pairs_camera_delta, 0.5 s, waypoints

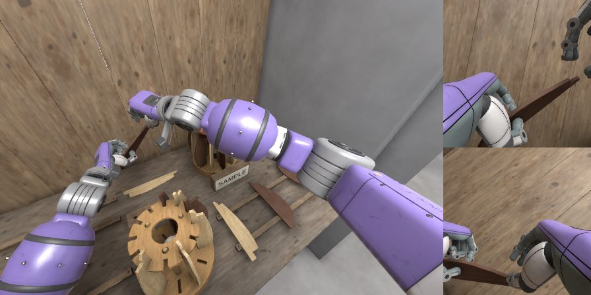R -228 -79 497, -40 26 88, -76 -63 -16, 20, tips 15 30 124, 24 64 125, 6 65 126, -10 40 66. L -302 8 566, 33 -12 94, 67 73 -14, 0, tips 18 -34 106, 19 -53 107, 6 -46 64, -10 -43 56. Base. Camera 559, 0 -77 -64

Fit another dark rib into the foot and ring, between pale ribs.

R: position x=-7 y=+8 z=+26 rotation rx=+0.0 ry=-1.0 rz=+0.4 grip=-1 thumb thumb_x=+0 thumb_y=+1 thumb_z=+0 index index_x=+0 index_y=-1 index_z=+0 middle middle_x=+0 middle_y=-1 middle_z=+0 ring ring_x=+0 ring_y=+0 ring_z=+0 | L: position x=-1 y=+1 z=+0 rotation rx=-0.1 ry=+0.0 rz=+0.0 thumb thumb_x=-1 thumb_y=-10 thumb_z=-6 index index_x=+2 index_y=+8 index_z=-5 middle middle_x=+0 middle_y=+1 middle_z=-1 ring ring_x=+0 ring_y=+1 ring_z=+1
